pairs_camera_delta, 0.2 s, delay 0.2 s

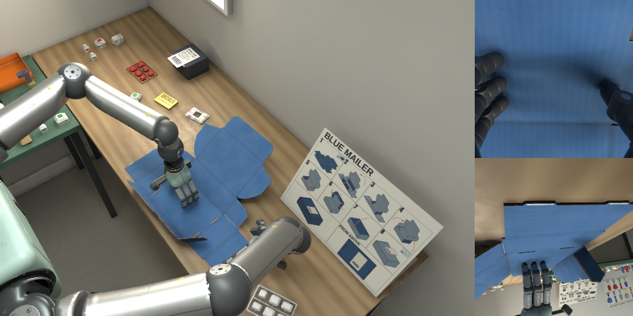R 10 269 1250, -62 24 75, -50 61 -61, 126, tips 0 -101 126, 23 102 129, 0 102 129, -23 102 129. L -192 112 1390, 1 60 80, -61 -63 48, 87, tips 0 53 145, 23 -51 146, 0 -51 146, -23 -51 147. Base. Camera 1200, 0 -60 -80

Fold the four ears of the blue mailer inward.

R: position x=-17 y=-6 z=+31 rotation rx=+0.0 ry=+0.1 rz=+0.0 thumb thumb_x=+0 thumb_y=-1 thumb_z=-1 index index_x=+0 index_y=+1 index_z=+0 middle middle_x=+0 middle_y=+0 middle_z=+0 ring ring_x=+0 ring_y=+1 ring_z=+0 | L: position x=-2 y=+7 z=+8 rotation rx=-1.1 ry=+0.4 rz=-0.2 grip=-15 thumb thumb_x=+0 thumb_y=-6 thumb_z=+1 index index_x=+0 index_y=+3 index_z=+1 middle middle_x=+0 middle_y=+1 middle_z=+0 ring ring_x=+0 ring_y=+1 ring_z=+0 | base forward=+0 left=+0 turn_left=+0.0
